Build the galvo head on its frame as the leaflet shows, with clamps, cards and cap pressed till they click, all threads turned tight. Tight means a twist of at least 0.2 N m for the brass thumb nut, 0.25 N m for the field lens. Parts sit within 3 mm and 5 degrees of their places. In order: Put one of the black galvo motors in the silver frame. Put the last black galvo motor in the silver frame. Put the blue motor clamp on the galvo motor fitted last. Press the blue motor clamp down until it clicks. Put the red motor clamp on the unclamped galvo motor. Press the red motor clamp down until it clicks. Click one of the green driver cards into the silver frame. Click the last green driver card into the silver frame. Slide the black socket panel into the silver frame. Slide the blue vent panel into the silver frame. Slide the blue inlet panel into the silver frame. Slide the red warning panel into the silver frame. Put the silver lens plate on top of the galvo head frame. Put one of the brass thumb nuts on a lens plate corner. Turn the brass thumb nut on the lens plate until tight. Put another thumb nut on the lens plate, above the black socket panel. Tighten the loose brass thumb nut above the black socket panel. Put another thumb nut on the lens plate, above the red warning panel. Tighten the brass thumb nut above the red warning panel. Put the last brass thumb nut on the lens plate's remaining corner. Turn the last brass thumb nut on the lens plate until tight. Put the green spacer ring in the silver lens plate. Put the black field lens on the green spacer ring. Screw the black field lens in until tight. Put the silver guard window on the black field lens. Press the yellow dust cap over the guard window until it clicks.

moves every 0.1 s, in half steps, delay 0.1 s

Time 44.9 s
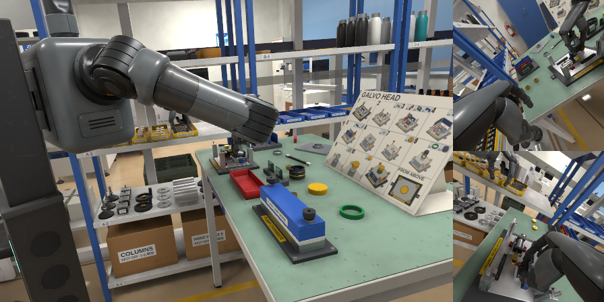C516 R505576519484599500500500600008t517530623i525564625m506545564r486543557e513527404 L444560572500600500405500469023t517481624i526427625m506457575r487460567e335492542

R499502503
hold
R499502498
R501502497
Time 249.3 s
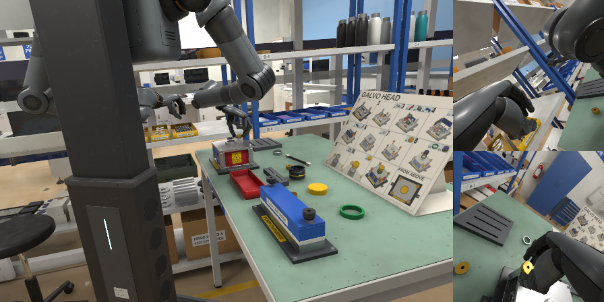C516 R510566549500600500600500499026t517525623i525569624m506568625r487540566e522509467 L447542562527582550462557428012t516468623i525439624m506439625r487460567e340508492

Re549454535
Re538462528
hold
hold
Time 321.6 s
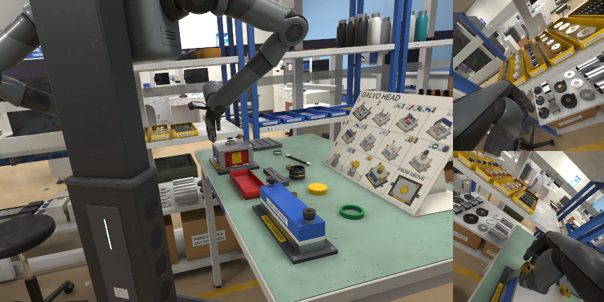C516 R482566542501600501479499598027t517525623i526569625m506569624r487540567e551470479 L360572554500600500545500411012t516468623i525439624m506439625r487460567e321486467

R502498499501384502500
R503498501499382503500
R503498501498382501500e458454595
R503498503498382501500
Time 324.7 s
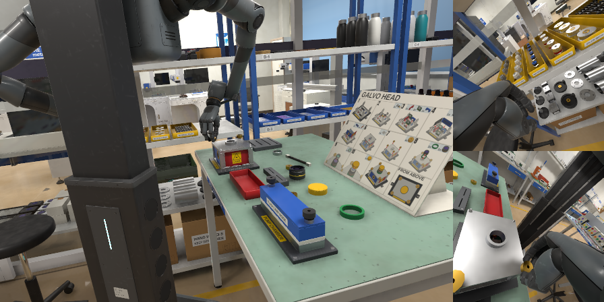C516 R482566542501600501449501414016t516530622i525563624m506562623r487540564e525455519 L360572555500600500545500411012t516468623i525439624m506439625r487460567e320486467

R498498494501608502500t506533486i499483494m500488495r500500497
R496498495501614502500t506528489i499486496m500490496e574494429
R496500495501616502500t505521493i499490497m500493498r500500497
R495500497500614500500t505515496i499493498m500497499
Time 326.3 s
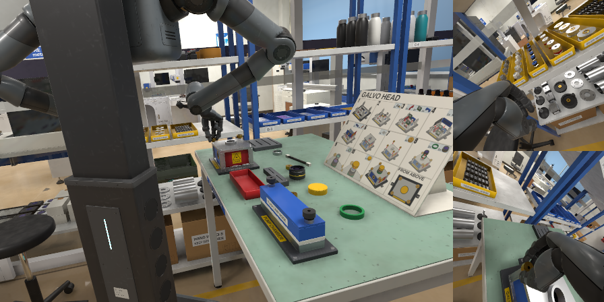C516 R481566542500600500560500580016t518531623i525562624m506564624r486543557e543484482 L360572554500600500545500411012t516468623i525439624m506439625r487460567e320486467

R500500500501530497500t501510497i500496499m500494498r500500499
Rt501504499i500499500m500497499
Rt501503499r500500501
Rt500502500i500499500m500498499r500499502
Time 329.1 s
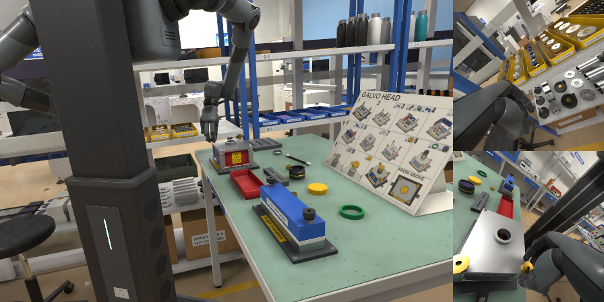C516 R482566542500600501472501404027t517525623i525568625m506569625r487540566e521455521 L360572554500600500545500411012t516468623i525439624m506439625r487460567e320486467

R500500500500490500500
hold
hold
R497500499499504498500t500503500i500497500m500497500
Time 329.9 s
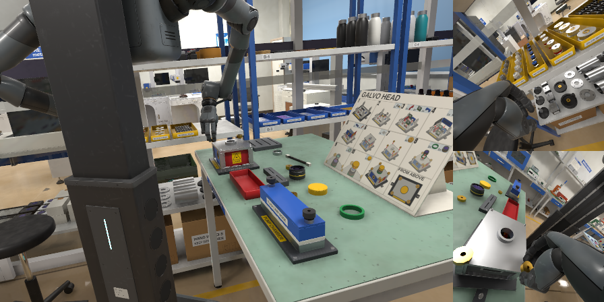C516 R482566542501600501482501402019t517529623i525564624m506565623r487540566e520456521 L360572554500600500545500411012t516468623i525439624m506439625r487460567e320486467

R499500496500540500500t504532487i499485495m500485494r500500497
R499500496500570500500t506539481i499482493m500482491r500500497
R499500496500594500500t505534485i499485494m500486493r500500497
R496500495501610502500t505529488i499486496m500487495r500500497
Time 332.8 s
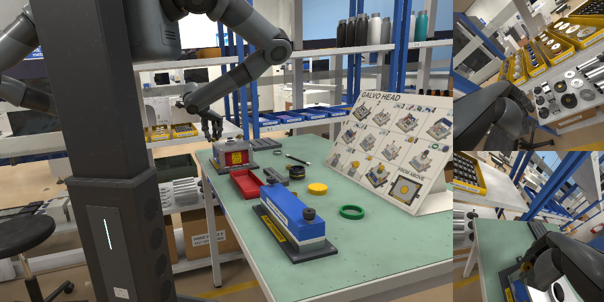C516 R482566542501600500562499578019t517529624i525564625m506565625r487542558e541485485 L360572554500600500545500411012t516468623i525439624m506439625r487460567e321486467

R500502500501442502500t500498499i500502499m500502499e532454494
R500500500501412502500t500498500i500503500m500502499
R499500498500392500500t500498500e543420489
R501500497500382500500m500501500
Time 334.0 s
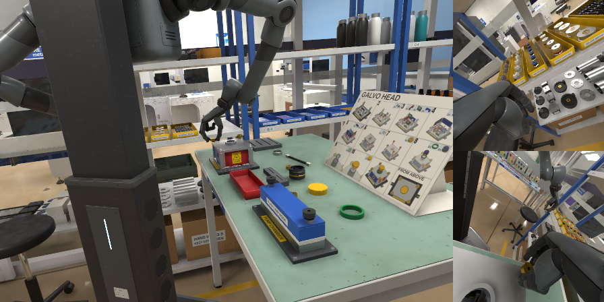C516 R482566541501600501401501510026t517525623i525568625m506568624r487541564e546455497 L360572554500600500545500411012t516468623i525439624m506439625r487460567e320486467

R501498504498384501500r500500501
R499498504499382498500
R499500503499382498500
R499500503499384498500
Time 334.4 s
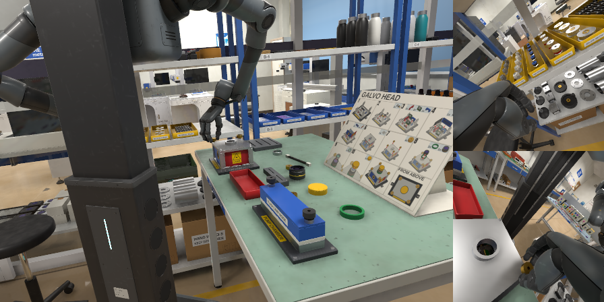C516 R482566542500600502436501423026t517525623i525568625m506568624r487541566e533456512 L360572554500600500545500411012t516468623i525439624m506439625r487460567e320486467

R499498503499400498500m500501500
R499498503499424498500
R501500502500454500500
R500500500500482500500
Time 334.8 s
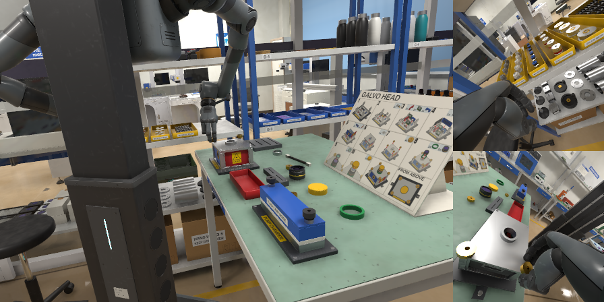C516 R482566542500600501491501400027t517525623i525568625m506569624r487541566e519456522 L360572554500600500545500411012t516468623i525439624m506439625r487460567e320486467

hold
hold
R498500501500500500500
Rt500504500i500496500m500496500
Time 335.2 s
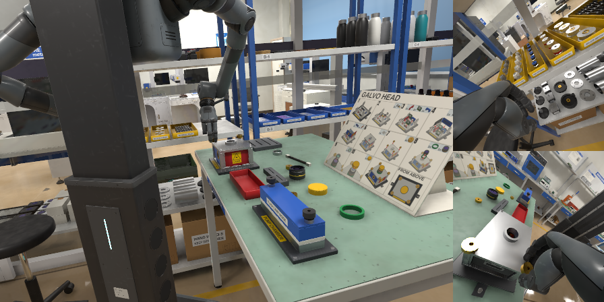C516 R483566542500600501499501400027t516525623i525568625m506569624r487541566e517456523 L360572554500600500545500411012t516468623i525439624m506439625r487460567e320486467

R498500501500504500500
R500500500500508500500t500501500i500499500m500499500
R502500499500508500500t501511497i500495498m500496498r500500499
R501500497500514500500t503524492i499489496m500491496r500500497
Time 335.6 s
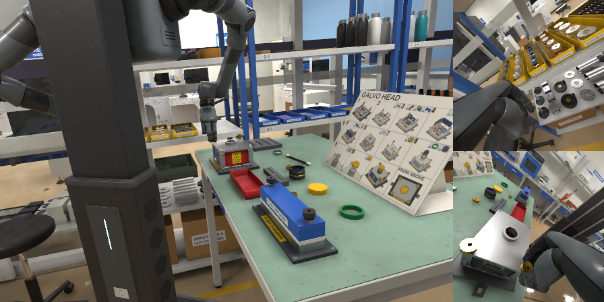C516 R482566542500600501496501400022t516527623i525566625m506566624r487541566e517456522 L360572554500600500545500411012t516468623i525439624m506439625r487460567e320486467

R499500498500530500500t505535485i499483494m500485493
R499500496500556500500t505535484i499483494m500486494r500500497
R498500494500584500500i499482494m500486494r500500497
R498498494501604502500t505531486i499483494m500487495e569500453
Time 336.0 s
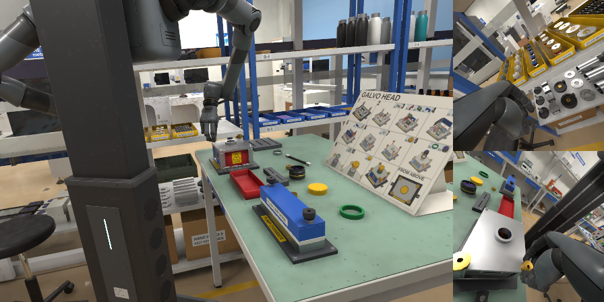C516 R482566543501600501466502406015t516531622i525564624m506563623r487541563e522457520 L360572555500600500545500411012t516468623i525439624m506439625r487460567e320486467

R498498494501612502500t505528489i499485495m500489496r500500497
R496500495499614503500t504522492i499488497m500492497
R494500495498614501500t503516495i499492498m500495498r500501497
R494500495500614500500t503512497i500494499m500497499
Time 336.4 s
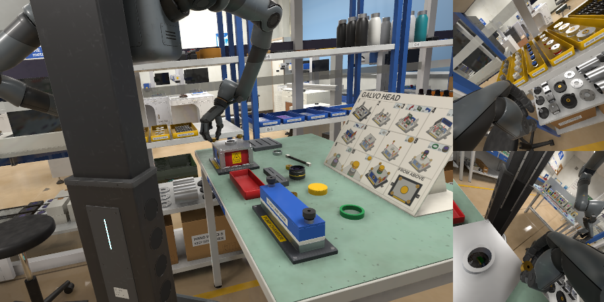C516 R483566542501600501413501451016t516531623i525564624m506563623r487541560e537456508 L360572554500600500545500411012t516468623i525439624m506439625r487460567e321486467

R495500497501614502500t502508498i500496499m500499500r500501498
R495500497501612502500t502506498i500497499m500501500r500501498
R496500499500614500500t502505499i500498500
R494500500502614499500t502508498i500497499
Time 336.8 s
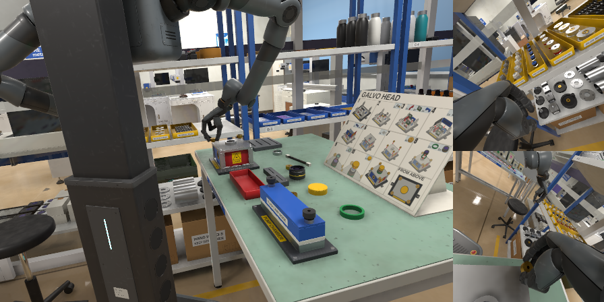C516 R482566542501600500409500541018t516529623i525564624m506564623r486542557e548456493 L360572554500600500545500411012t516468623i525439624m506439625r487460567e321486467

R496500499502616499500t502514496i500494498m500496499r500500501
R496500501500616500500t503521494i499491497m500493498
R497500503500614500500t504522493e490562482
R497498503502612499500t504522493i499490497m500493497r500500499
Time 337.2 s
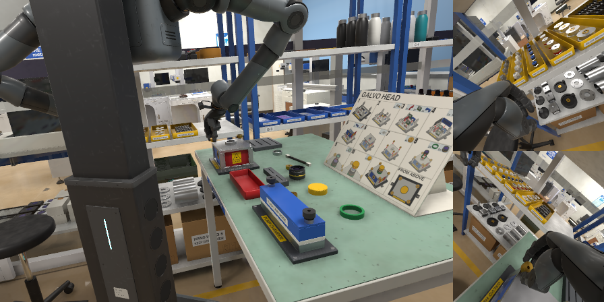C516 R482566542500600500460500592017t516529623i525563624m506563623r486542557e552463484 L360572554500600500545500411012t516468623i525439624m506439625r487460567e320486467

R497498503502612499500t504520493i499491497e465578509
R499500503501598497500t504518495i499492498m500494498
R499498503501570497500t503516495m500495498
R499498503501542497500t503515496i499493498m500496499
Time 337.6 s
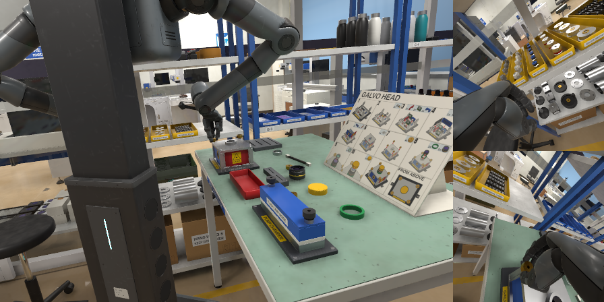C516 R482566542500600500536500593016t516530623i525564624m506563623r486542556e546478484 L360572554500600500545500411012t516468623i525439624m506439625r487460567e320486467

R499500503500518500500t503513497i499493498m500496499
Rt503511497i500494498m500497499e496500508
Rt502509498i500496499m500498499
Rt502507498i500497499m500499499
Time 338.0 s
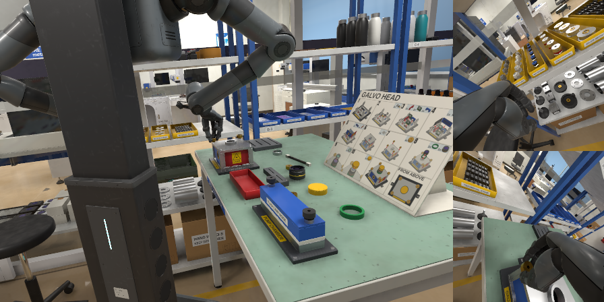C516 R482566542500600500553500585017t516530623i525564624m506564624r486542556e543482485 L360572554500600500545500411012t516468623i525439624m506439625r487460567e320486467

Rt502506498
Rt501503499i500498499m500499500
R498500501500496500500t500501500i500499500m500499500
R498498501500484500500t500499500i500501500m500501500
R498500501500466500500t500499500i500502500m500502500
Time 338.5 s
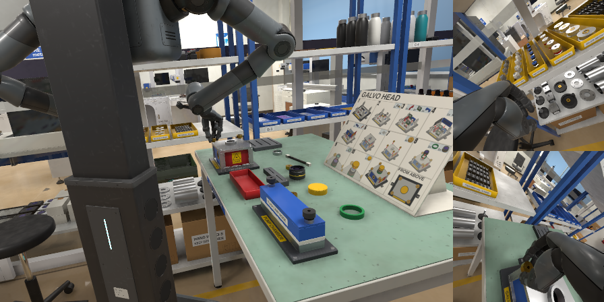C516 R482566542500600500551500586019t516529623i525565624m506564624r486542556e543481485 L360572554500600500545500411012t516468623i525439624m506439625r487460567e320486467

R498500501500438500500t500498500i500502500m500502500e527454494
R499500498500410500500t500498500i500502500m500502500
R501500497501390502500e535422491
R503500497501380502500
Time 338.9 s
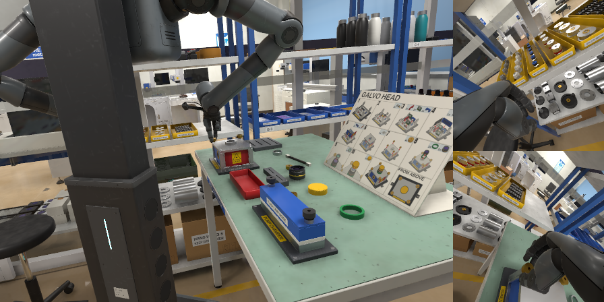C516 R481566542501600500501500600024t516526623i525567624m506567624r486542556e548473484 L360572554500600500545500411012t516468623i525439624m506439625r487460567e320486467

R504500499500380500500t500499500r500499502
R504500499498380501500
R504500499498380501500i500501500r500499505
R502498499499378503500e476476558
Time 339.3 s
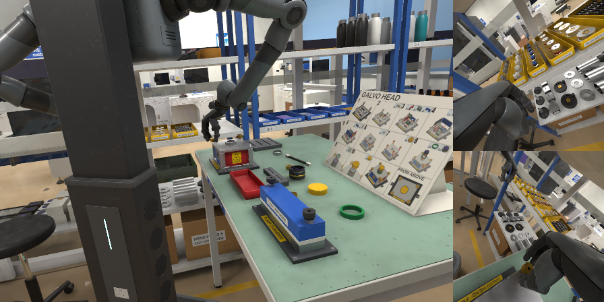C516 R482566542501600501423500564026t516525623i525567624m506568624r487541558e551459486 L360572554500600500545500411012t516468623i525439624m506439625r487460567e320486467

R502500499498380501500
R504500501498380501500r500499502
R503498503498378501500r500499502
R503498503499378498500
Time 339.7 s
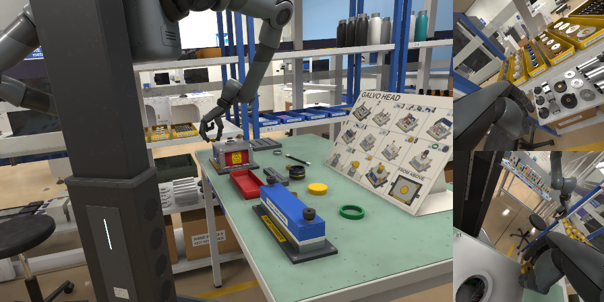C516 R482566541500600501402500481026t516525623i525568624m506568624r487541562e544456500 L360572554500600500545500411012t516468623i525439624m506439625r487460567e320486467

R501500502499380498500r500500502
R499500503499382498500r500500502
R499500504497398499500m500501500r500500503
R501500502497422499500t501500500r500500502
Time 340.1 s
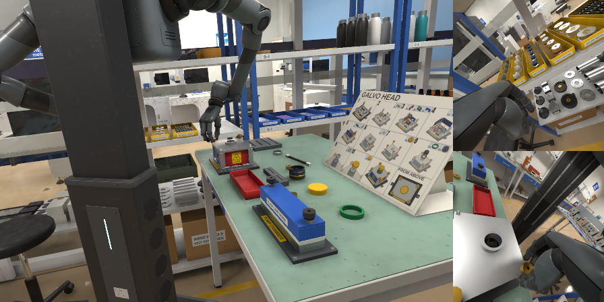C516 R482566542500600501451501413026t516525623i525568624m506568624r487540564e529457515 L360572554500600500545500411012t516468623i525439624m506439625r487460567e320486467

R500500500500454500500
R499498503500480500500r500500501
R500500500
hold
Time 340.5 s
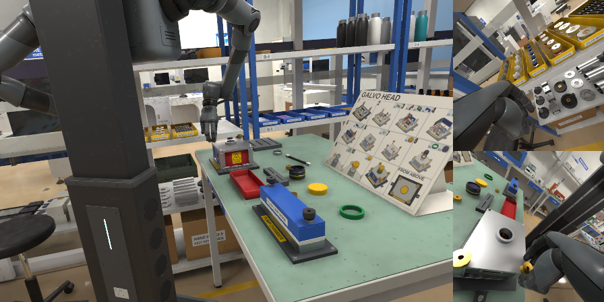C516 R482566542500600500479500402027t517525623i525568624m506568624r487540566e521457520 L360572554500600500545500411012t516468623i525439624m506439625r487460567e320486467

hold
R498500501502504499500t500504500i500496500m500496500
R500500500502506499500
R500500500500508500500
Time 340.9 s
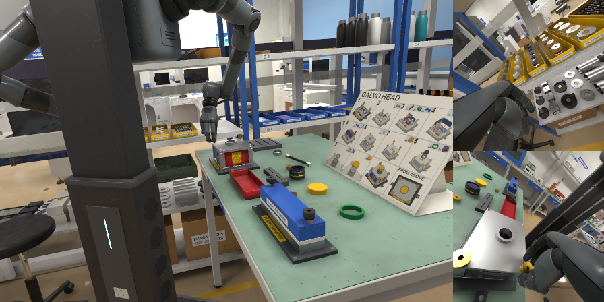C516 R482566542500600501477501403023t517526623i525566624m506567624r487540567e521457520 L360572554500600500545500411012t516468623i525439624m506439625r487460567e320486467

R499500498498510501500t501511497i500496499m500496499r500500499
R499500498500522500500t502525491i499489496m500490496r500500497
R499500498500540500500t504536484i499484494m500485493
R499500496500570500500t504532487i499486495r500500497e548498466
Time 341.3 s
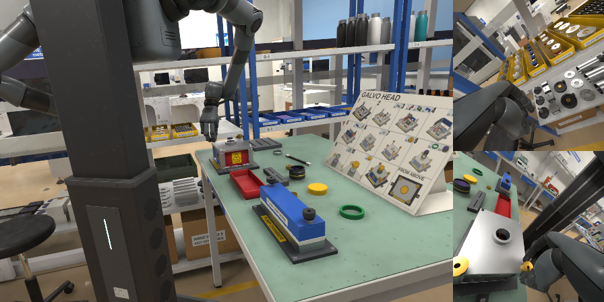C516 R482566542501600501465501406016t517530623i525563624m506564623r487540565e523457519 L360572555500600500545500411012t516468623i525439624m506439625r487460567e320486467

R496498495500596500500i499486495m500486494r500500497
R496498495501610502500t504527489i499487496m500488495r500500497
R496498495501614502500t504523491i499490497m500491496r500500497
R495498497500614500500t504518495i499493499m500493498r500500497
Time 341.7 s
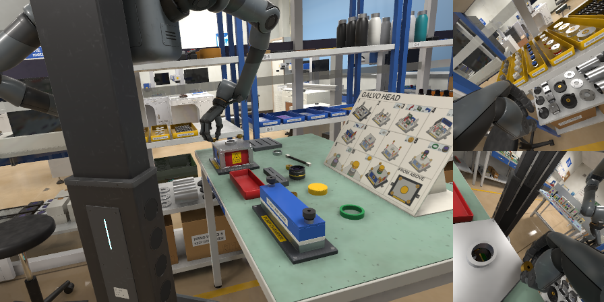C516 R483566542501600501413501451015t516531623i525562624m506563623r487540561e535457510 L360572554500600500545500411012t516468623i525439624m506439625r487460567e320486467

R495500497500614500500t504513497i500496499m500495499
R493500498501612502500t503509498i500497499m500497499r500501497
R496500499501614502500t502507498i500499499m500498499
R496500499500614500500t502505499i500500499m500499500
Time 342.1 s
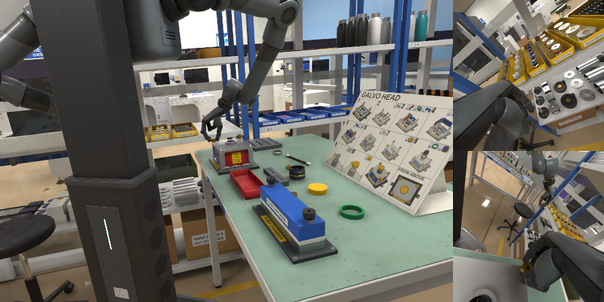C516 R482566542501600500402501521017t517529623i525562624m506564624r487540558e548457494 L360572554500600500545500411012t516468623i525439624m506439625r487460567e320486467

R496500499502616499500i500500501r500501500
R494500502502614499500t502508498i500498500m500497499
R496500501502614499500t502515496i500495499m500495498
R496500501502614499500r500501500
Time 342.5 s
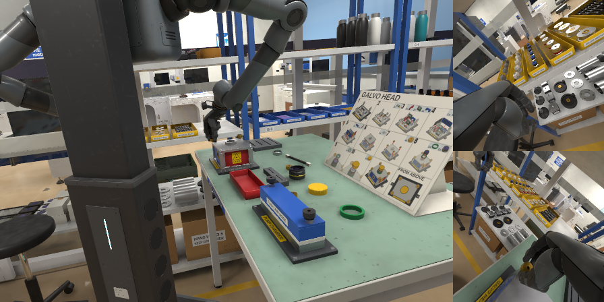C516 R482566542501600500451500587018t517529623i525563624m506564624r487542557e551461485 L360572554500600500545500411012t516468623i525439624m506439625r487460567e320486467

R499498503500614500500t502514497e471578501
R499498503500612500500t503512497r500501499
R499498503501606497500t503510498e451580517
R499498503501582497500t502508498i500497499m500497499
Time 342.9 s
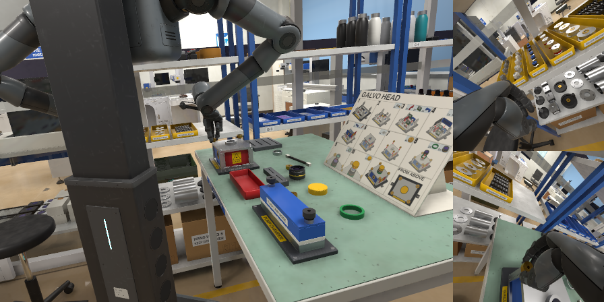C516 R482566542500600500532500595017t517530623i525563624m506564624r486543557e546476484 L360572554500600500545500411012t516468623i525439624m506439625r487460567e320486467

R499498503501556497500t502506499i500498500
R498498501499530498500t502505499m500498500r500499501
Rt502504499i500498500r500499502
Rt502503499i500498499m500498499r500499503
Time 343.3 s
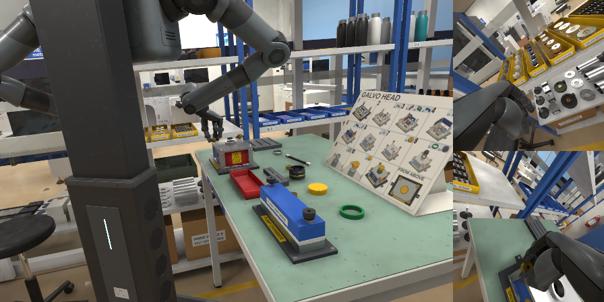C516 R482566542501600500570500572018t517530624i525564625m506565624r486543557e539486485 L360572554500600500545500411012t516468623i525439624m506439625r487460567e320486467

Rt501502499i500499499m500498499r500499503
Rt501502500i500499500m500499500
R500500500500498500500t500501500i500500501r500500499
R500500500500494500500t499500500m500501500
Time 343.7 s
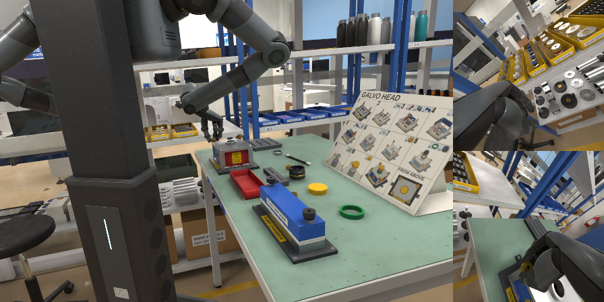C516 R482566542501600500570499572019t518529624i525564625m506565625r487541560e539487486 L360572554500600500545500411012t516468623i525439624m506439625r487460567e320486467

R500500500500492500500t500499500i500501500m500501500
R500500500500492500500t500498500i500502500m500502500
R500500500500482500500t500497500i500503500m500503500e511482503
R500500500501466502500t500497500i500503500m500503500
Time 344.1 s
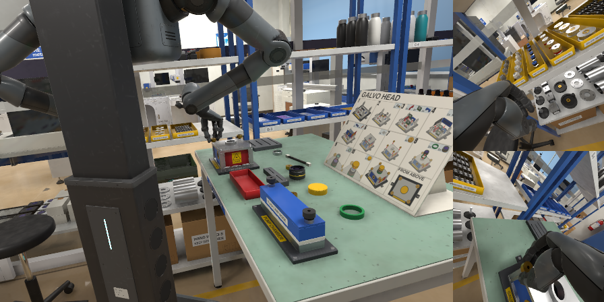C516 R482566542501600500565500576022t517527624i525566625m506567625r487542558e540486485 L360572554500600500545500411012t516468623i525439624m506439625r487460567e320486467

R500500500501440502500i500503500
R500500500500418500500m500501500r500499504e539438490
R499500498500406500500m500499500r500499505
R501500497501402502500m500499500r500499506e533428492
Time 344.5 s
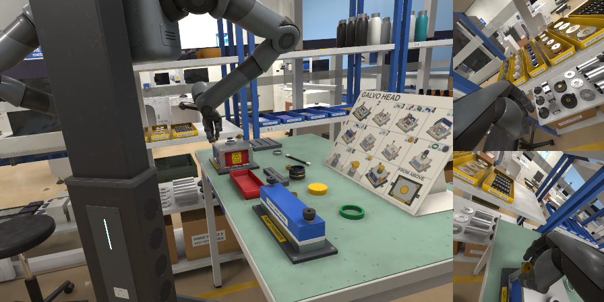C516 R481566542501600500530500595027t517525624i525569625m506569625r487541559e546476484 L360572554500600500545500411012t516468623i525439624m506439625r487460567e320486467

R501500497501402502500r500500505
R501498497501408502500r500500503
R501500497498428501500r500500502
R502500499498454501500
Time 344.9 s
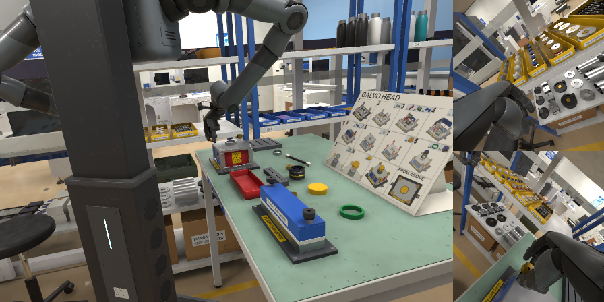C516 R482566542501600501455500589027t517525624i526569625m506568625r487541566e552463483 L360572554500600500545500411012t516468623i525439624m506439625r487460567e320486467

R502500499499478503500
R500500500501492502500
R500500500
hold
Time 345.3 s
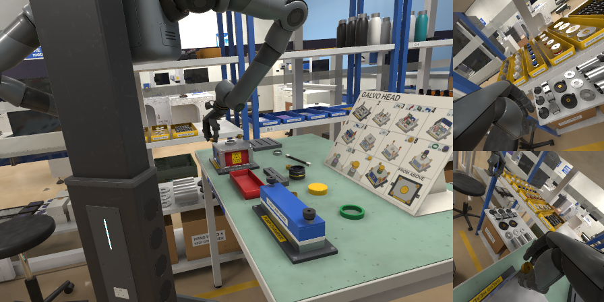C516 R482566542500600501441500581027t517525624i526569625m506568625r487540567e552461484 L360572554500600500545500411012t516468623i525439624m506439625r487460567e320486467

R500500500500502500500t500503500i500495500m500497500
R500500500500504500500t500505500i499493500m500495500
R498500501500506500500i499493499m500495500
R500500500500508500500t500501499i500497499m500499499
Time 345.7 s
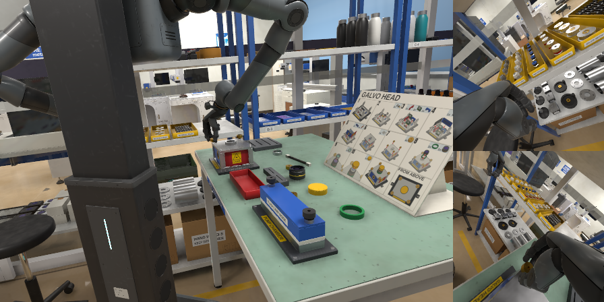C516 R482566542500600501442500582022t517527624i525565625m506566625r487540567e552461484 L360572554500600500545500411012t516468623i525439624m506439625r487460567e320486467

R500500500500508500500t501519494i499491496m500492496r500500499e496500508
R500500500500516500500t504535485i499483493m500484492r500500497e499498504
R501498502500528500500t506541480i498479491m500481490
R503498503500550500500t506538482i499482493m500482492r500500497
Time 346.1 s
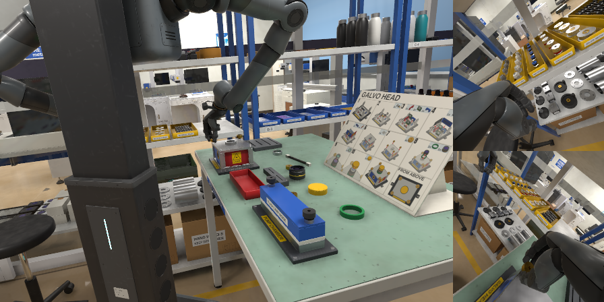C516 R482567541500600500451500587016t517530623i525561624m506564624r487541565e552461484 L360572554500600500545500411012t516468623i525439624m506439625r487460567e320486467

R504498505499570498500t506539479i498481492m500479490r500500497
R508498504499580498500t504540478i499482492m500478488
R509498503501580497500t504539479i498481492m500476488r500500497e482548501
R511498503501562497500t502534483i499484494m500480491r500500497e481536508
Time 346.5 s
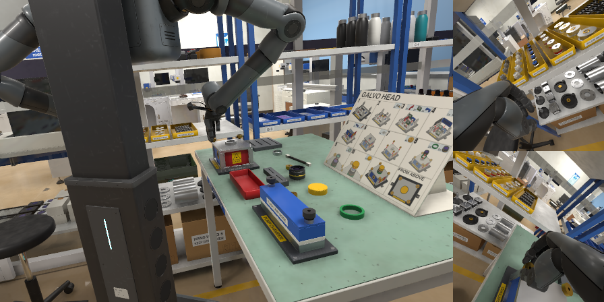C516 R481567542500600500499500600011t519534622i525558623m506565624r487541561e550469483 L360572554500600500545500411012t516468623i525439624m506439625r487460567e320486467

R511498501499540498500t502530486i499487495m500482492
R513498500499520498500t501525490i499490497m500484494r500501497
Rt501520493i499493498m500486495 L504498499
Rt500516495i500494498m500488495
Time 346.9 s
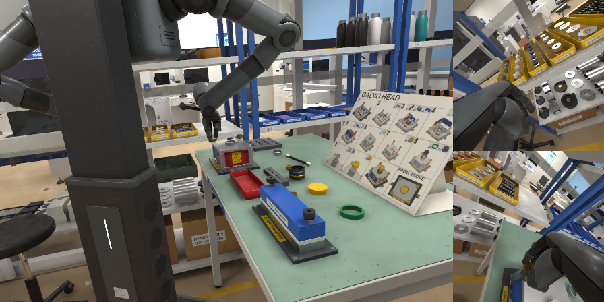C516 R481566542500600500524500597012t517533622i525558624m506565625r487541558e547475484 L359572554500600500545500411012t516468623i525439624m506439625r487460567e320486467

R514500498t500513496i500496498m500490496r500501499
R514500498500504500500t500508498i500499499m500492497
R514500498500516500500i500499500m500493497r500501499
R513500496499528498500t500513496i500496499m500489495r500501500
